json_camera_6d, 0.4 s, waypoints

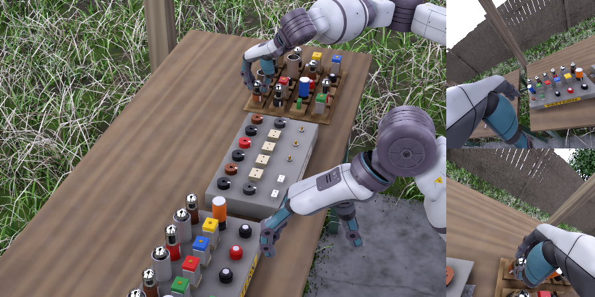R 108 -194 1902, 1 79 61, -78 -37 50, 18, tips 22 41 152, 33 79 154, 8 79 154. L 149 154 1035, 2 79 61, 100 -2 -1, 119, tips 22 14 152, 30 -130 154, 6 -130 154. Base. Camera 1062, -2 -79 -61
{"right": {"position": [0.108, -0.194, 1.902], "rotation": [-0.620, 0.487, -0.615, -0.784, -0.371, 0.497], "gripper": 0.018, "thumb": [0.022, 0.041, 0.152], "index": [0.033, 0.079, 0.154], "middle": [0.008, 0.079, 0.154]}, "left": {"position": [0.149, 0.154, 1.035], "rotation": [-0.003, -0.607, 0.795, 1.000, -0.019, -0.011], "gripper": 0.119, "thumb": [0.022, 0.014, 0.152], "index": [0.030, -0.130, 0.154], "middle": [0.006, -0.130, 0.154]}, "base": [0.000, 0.000, 0.000]}

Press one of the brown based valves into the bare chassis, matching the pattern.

{"right": {"position": [0.106, -0.221, 1.845], "rotation": [-0.512, 0.536, -0.671, -0.859, -0.302, 0.414], "gripper": 0.003, "thumb": [0.025, 0.075, 0.137], "index": [0.030, 0.059, 0.147], "middle": [0.008, 0.060, 0.146]}, "left": {"position": [0.150, 0.154, 1.035], "rotation": [-0.003, -0.607, 0.795, 1.000, -0.019, -0.011], "gripper": 0.119, "thumb": [0.022, 0.014, 0.152], "index": [0.030, -0.130, 0.154], "middle": [0.006, -0.130, 0.154]}, "base": [0.000, 0.000, 0.000]}
